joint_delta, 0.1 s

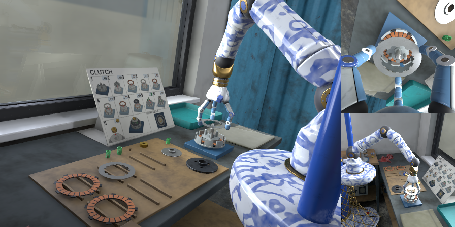R joints -17 50 -29 85 28 52 -57, 596 -24 117, 1 -1 -100, 82 58 0, 102, tips 0 -62 147, 51 28 147, -50 29 147. Torso joints 528. Base. Camera -345 534 426, 90 -36 -27, -33 -93 13

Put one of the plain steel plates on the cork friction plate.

R505515509502505482497485t500510500i487492500m512493500 B500500500
